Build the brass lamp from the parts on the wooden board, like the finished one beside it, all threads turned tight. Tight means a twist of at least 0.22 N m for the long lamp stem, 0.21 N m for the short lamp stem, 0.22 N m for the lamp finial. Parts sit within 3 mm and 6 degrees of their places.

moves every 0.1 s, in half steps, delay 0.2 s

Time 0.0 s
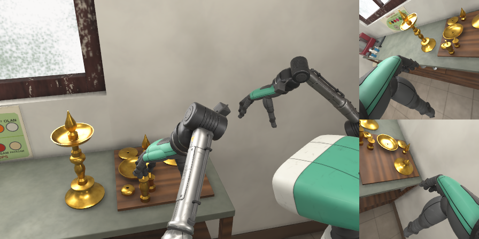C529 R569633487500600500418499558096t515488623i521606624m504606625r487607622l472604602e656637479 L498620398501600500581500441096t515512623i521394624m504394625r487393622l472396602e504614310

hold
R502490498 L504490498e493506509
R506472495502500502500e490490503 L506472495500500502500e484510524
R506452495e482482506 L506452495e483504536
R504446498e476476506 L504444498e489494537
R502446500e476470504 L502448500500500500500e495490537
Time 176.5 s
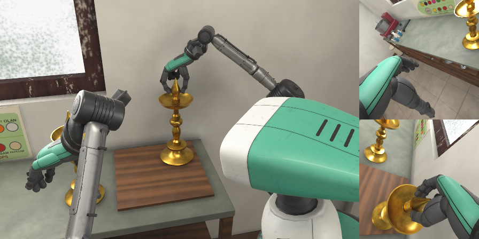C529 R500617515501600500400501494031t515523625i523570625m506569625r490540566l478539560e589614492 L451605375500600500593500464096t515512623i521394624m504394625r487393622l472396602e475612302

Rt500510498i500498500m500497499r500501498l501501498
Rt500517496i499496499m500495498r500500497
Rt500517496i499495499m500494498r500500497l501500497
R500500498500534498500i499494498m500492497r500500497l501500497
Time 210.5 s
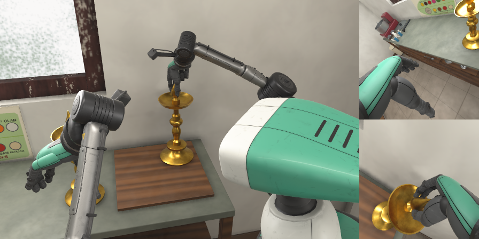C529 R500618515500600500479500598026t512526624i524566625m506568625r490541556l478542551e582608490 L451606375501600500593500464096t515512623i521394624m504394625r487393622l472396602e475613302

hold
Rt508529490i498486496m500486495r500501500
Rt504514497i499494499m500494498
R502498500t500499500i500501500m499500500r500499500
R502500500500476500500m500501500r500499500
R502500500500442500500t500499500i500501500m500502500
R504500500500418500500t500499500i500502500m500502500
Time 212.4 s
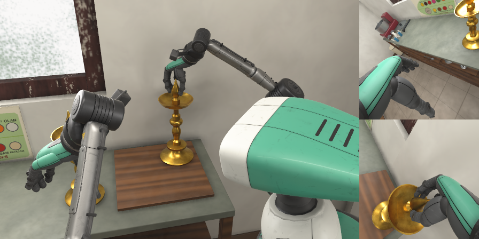C529 R500618515500600499428501569030t515523625i524568626m506569626r490540566l479539560e591614491 L451605375500600500593500464096t515512623i521394624m504394625r487393622l472396602e475612302

R500500498500526500500t504532489i498484495m499485494l501500497
R500498498500528500500m499485494r500500497
R500498500502528500500t506531489i498484495m500484494r500500497l501501497
R500498500502528498500r500500497
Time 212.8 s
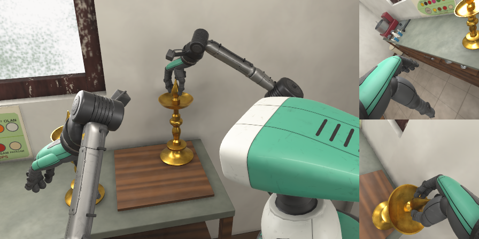C529 R500618514500600499438500579026t513526624i524566625m506568625r490540563l479539557e589613491 L451606375501600500593499464096t515512623i521394624m504394625r487393622l472396602e475612302

R500498500500528498500t508531488m499483493r500500497l500500498
R500498502500528500500t510531488r500500497l500500498
R502498502500524500500
R502498502500518500500t513532488r500501498l500501498
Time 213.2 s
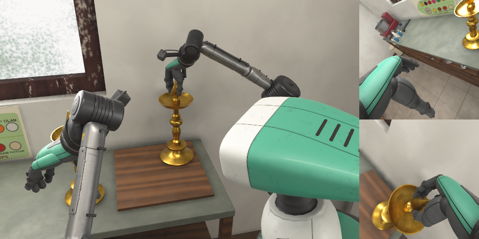C529 R500618514501600500452501588025t509526624i525564625m507569625r490540560l479540555e586611491 L451606375501600500593499464096t515512623i521394624m504394625r487393622l472396602e475612302

R502498502500512500500
R504498500500510500500
R502498500500512500500t514532488i496486495r499501499l500501499
R502498502500512500500
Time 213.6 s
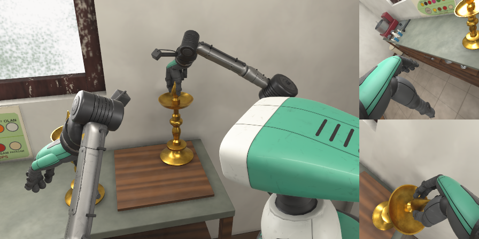C529 R499618514500600500464500593025t509526624i525564625m507569625r491541557l479540552e584610491 L451606375501600500593499464096t515512623i521394624m504394625r487393622l472396602e475612302

R502498500500512500500t515532488r499501499
R504498500500512500500
R504498502500510498500
R504498502500510498500t516532488m499482493r500501499e496488496
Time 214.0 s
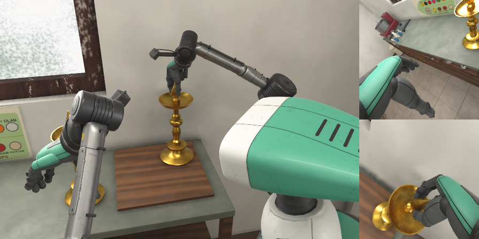C529 R499618514500600500471500596025t510526624i524564625m507569625r490542556l478541551e583609491 L451606375501600500593499464096t515512623i521394624m504394625r487393622l472396602e475612302

R502498500500498502500
hold
hold
hold
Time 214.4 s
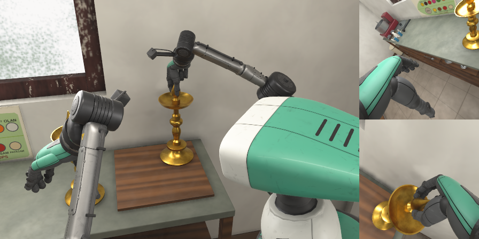C529 R499618515500600500473500596025t512526624i524564625m507568625r490542556l478541551e583608490 L451606375501600500593499464096t515512623i521394624m504394625r487393622l472396602e475612302

hold
R504500500502502498500t509520494i498491497m499489496
R506500499502498498500t502503500i500498500m500498500
R506500499502472498500t500499500i500501500m500501500
R506500499500444500500t500499500i500501500m500501500
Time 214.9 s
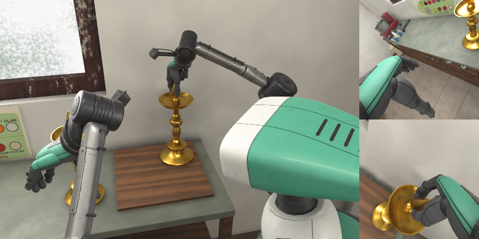C529 R500618515500600500471500596026t513526624i524565625m507569626r490543556l478541551e584608490 L451606375501600500593499464096t515512623i521394624m504394625r487393622l472396602e475612302

R506502499498426500500t499498499i499501499m500501499
R504500500498426500500t499498500i499501500m500502500
R500500500500452500500t500495500i500504500m500505500r500499502l500499502
Rt501497500i500504500m499504500r500499503l500499503
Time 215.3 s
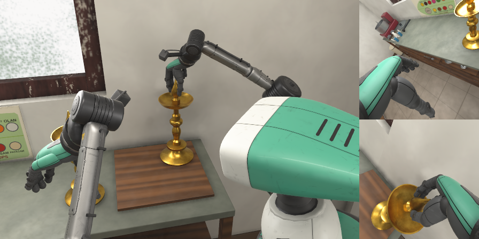C529 R500618515501600500437500578032t513523624i524569625m507571625r490543556l478541551e590613491 L451606376501600500593500464096t515512623i521394624m504394625r487393622l472396602e475612302

Rm499501500r500498507l501497504
Ri500501500m499499500l501499505
Rt501503501i500497500m500497500r500499506l501499505
R502500500500504502500t501504501i500495500m500494500r500500504
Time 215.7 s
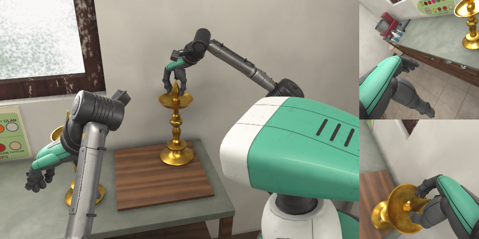C529 R500618515501600500426500568039t514520624i524573625m507575626r490541560l478540554e591614492 L451606375501600500593499464096t515512623i521394624m504394625r487393622l472396602e475612302

R502500500498508502500t501505500i500495500l500500502
Rt500506500i500495500m500494500
R500500498500504500500t500502500i500499500m500500499
R500500498500512500500t501512497i499494498m500494497r500500499l500500499
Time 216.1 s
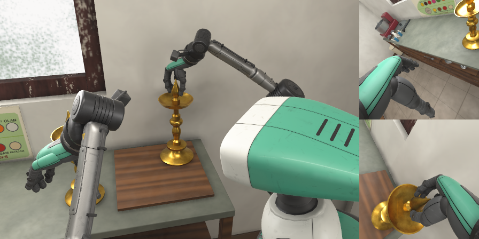C529 R500618515500600500429500570031t515524625i524569626m506570626r490540566l479539559e591614492 L451606375501600500593499464096t515512623i521394624m504394625r487393622l472396602e475612302

R500500498500522500500t503524492i498489496m499488495r500500497l501500497
R498498498500526500500t504532488i498484495m499483494
R498498498500528500500r500500497l501501497
R500498500500528500500t507531489r500500497
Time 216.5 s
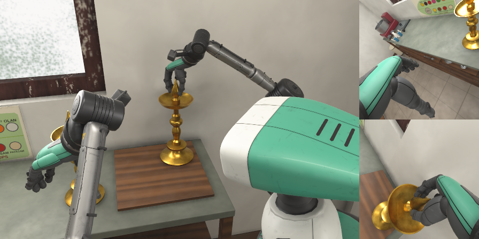C529 R500618514499600500435500576027t513526624i524567625m506569625r490540565l479539558e590614491 L451606375501600500593500464096t515512623i521394624m504394625r487393622l472396602e475612302

R500498500500528498500t509531488m499483493r500500497l501501498
R500498500500528498500r500500497l500500498
R500498500500528500500
R502498500500522500500t514531488r500501497l500500498
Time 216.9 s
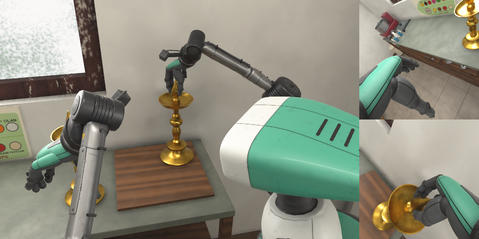C529 R500618514500600499452500588025t509527624i525565625m506569625r490540561l479540555e586612491 L451606375501600500593499464096t515512623i521394624m504394625r487393622l472396602e475612302

R502498500500516500500
R502498502500512500500t517531488i497487496l500501498
R502498500500498500500
Rt518532488r500501499l500501499
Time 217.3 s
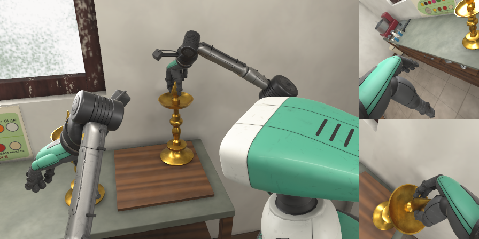C529 R500618514499600500464500593024t507527623i525565625m506569625r490541558l479540552e584611491 L451606375501600500593499464096t515512623i521394624m504394625r487393622l472396602e475612302

hold
Rt518532487i496486495r499501499l500501499
hold
Rt514523493i497490497m500487496
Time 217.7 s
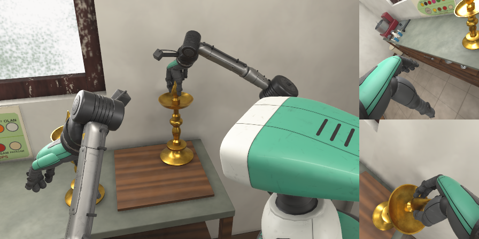C529 R500618514499600500461500592025t508527624i525565625m506569625r490542556l478541551e585611491 L451606375501600500593499464096t515512623i521394624m504394625r487393622l472396602e475612302

Rt504507499i500497499m500496499r501500500
Rt500499500i501500500m500501500l500499501
Rt500499500i500501500
Rt501499500i500502500m500502500
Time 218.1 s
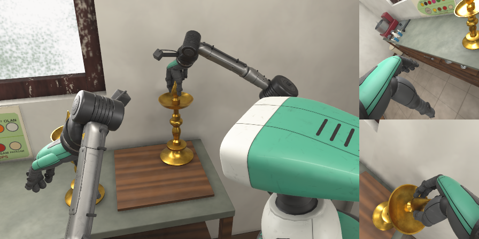C529 R500618514499600500462500592027t507526624i526566625m506570626r490542556l478541551e585611491 L451606375501600500593499464096t515512623i521394624m504394625r487393622l472396602e475612302

Rt501498500i500503500m500502500
Rt503493500i499507500m500506500r500499502l501500501
Rt505494500i499507500m500504500l501498503
Rt505497500i499504500m500501500r499499506l501499505
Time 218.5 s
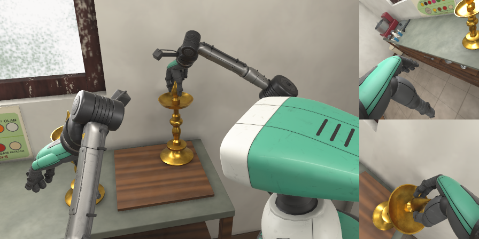C529 R500618514499600500462500593032t508523624i526569625m506572626r491542556l478541552e585611491 L451606375501600500593499464096t515512623i521394624m504394625r487393622l472396602e475612302

Rt504500500m500498499r499499504
R500496500i499500500l500500502
R500480500r500500502l500500502
R502460500t501499500i500501500m500501500r500500502
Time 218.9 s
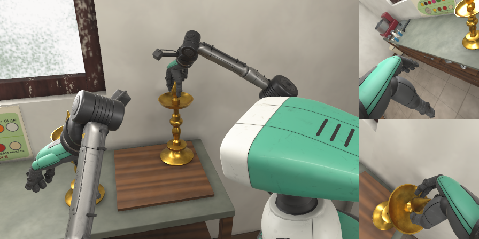C529 R500618514499600500463500593040t514519624i524574625m506574625r490540562l479540556e585611491 L451606375501600500593499464096t515512623i521394624m504394625r487393622l472396602e475612302

R502434498i500501500r500500502
R500414498t501498500i500502500m500503500r500500502l500500502
R500398498r500500502
R500392500t500498500i500502500m500502500r500500502l501500501e461438471
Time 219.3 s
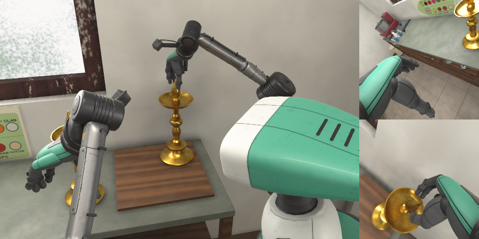C529 R500606514499600499462500593042t515518624i524575625m506575625r490540564l478539558e580605489 L451606375501600500593500464096t515512623i521394624m504394625r487393622l472396602e475612302

R500388500e461432463
R502386500t500497500i500502500m500502500e456430456
R502388500e449430444
R500394500t500497500i500503500m500503500e446430435
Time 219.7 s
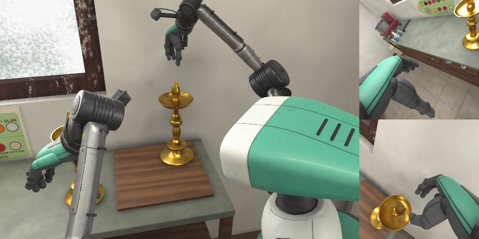C529 R500583514500600499462501593047t515516624i524578625m506578625r490540566l479539560e571592482 L451606375500600500593500464096t515512623i521394624m504394625r487393622l472396602e475612302

R502420500e457444442
R502444500
R504460504
R504460504
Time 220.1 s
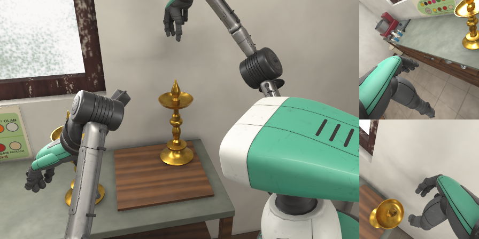C529 R500566514500600499462501593052t515513624i524580625m506580625r490540566l479539560e562580470 L451606375501600500593499464096t515512623i521394624m504394625r487393622l472396602e475612302

R504460502
R504470496e449470424
Re470486456
hold
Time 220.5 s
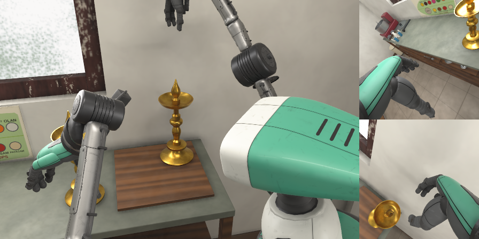C529 R501559515500600499462500593052t515513624i524580625m506581625r490540566l479539560e555575460 L451606376500600500593499464096t515512623i521394624m504394625r487393622l472396602e475612302

R501502506500500500500
R500502504
hold
hold
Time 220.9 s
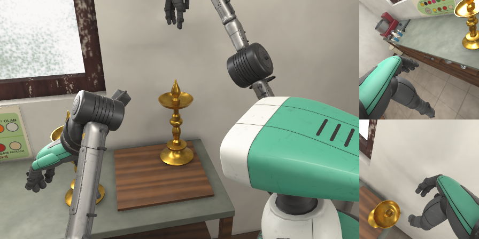C529 R501559515500600500462500593052t515513624i524580625m506581625r490540566l479539560e551573455 L451606376501600500593499464096t515512623i521394624m504394625r487393622l472396602e475612302

hold
hold
R500500500
hold
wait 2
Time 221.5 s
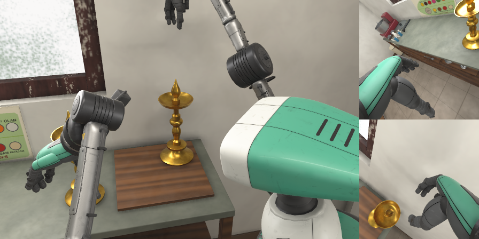C529 R500558514500600500462500593052t515513624i524580625m506581625r490540566l479539560e551573455 L451606375501600500593499464096t515512623i521394624m504394625r487393622l472396602e475612302

hold
R500500498
hold
hold
Re494500497
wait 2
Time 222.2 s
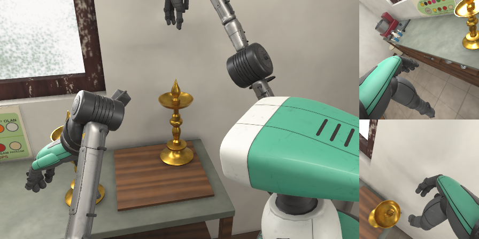C529 R500559514500600500462500593052t515513624i524580625m506581625r490540566l479539560e551573455 L451606375501600500593499464096t515512623i521394624m504394625r487393622l472396602e475612302

hold
hold
R508498501502498498500i500501500e466520505
R520504504
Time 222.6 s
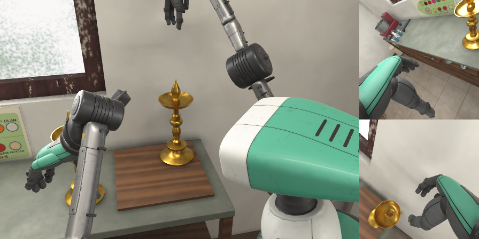C529 R500559514500600500462500593052t515513624i524580625m506581625r490540566l479539560e551573454 L451606375501600500593500464096t515512623i521394624m504394625r487393622l472396602e475612302

R539502509502500502500
R557492511
R571492510
R571528510
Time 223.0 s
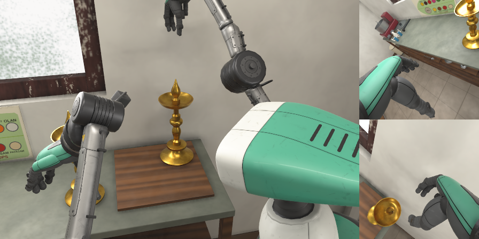C529 R501564516504600498462503592053t515513624i524581625m506581625r490540566l479539560e547577454 L451606375501600500593499464096t515512623i521394624m504394625r487393622l472396602e474614303

R561574513e386606506 Le511482485
R564590514
R577600511
R602634513
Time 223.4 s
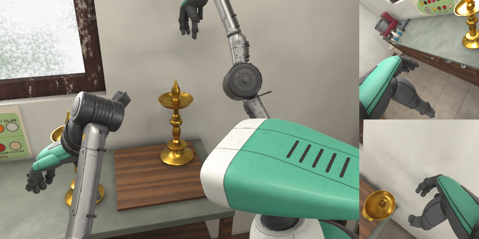C529 R512569519504600496463505593053t515513624i524581625m506581625r490540566l479539560e547586456 L451606376501600499593499464096t515512623i521394624m504394625r487393622l472396602e474614303

R625672523
R641704532
R660728536509498509500
R672740537
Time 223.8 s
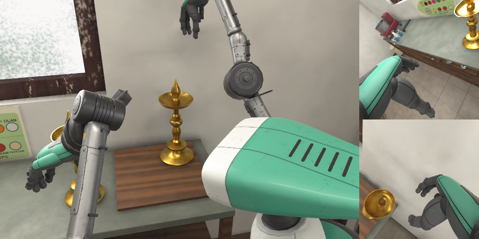C529 R513568518504600496463506593053t515513624i524581625m506581625r490540566l479539560e547585456 L451605375500600500593499464096t515512623i521394624m504394625r487393622l472396602e475612302

R682746536
R682748538
hold
hold
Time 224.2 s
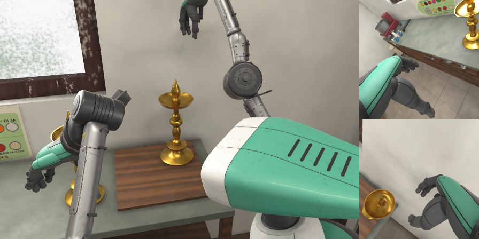C529 R513568518504600496463506593053t515513624i524581625m506581625r490540566l479539560e547585457 L451605375500600500593500464096t515512623i521394624m504394625r487393622l472396602e475612302

R500500500500500500500
hold
hold
hold
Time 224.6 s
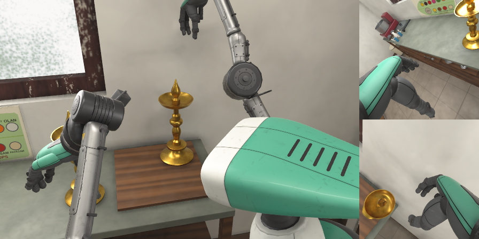C529 R513568518504600496463506593053t515513624i524581625m506581625r490540566l479539560e547585457 L451606375501600500593499464096t515512623i521394624m504394625r487393622l472396602e475612302

hold
hold
hold
hold
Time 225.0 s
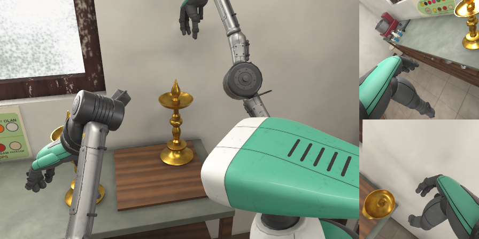C529 R513568518504600496463506593053t515513624i524581625m506581625r490540566l479539560e547585457 L451606375500600500593499464096t515512623i521394624m504394625r487393622l472396602e475612302

done
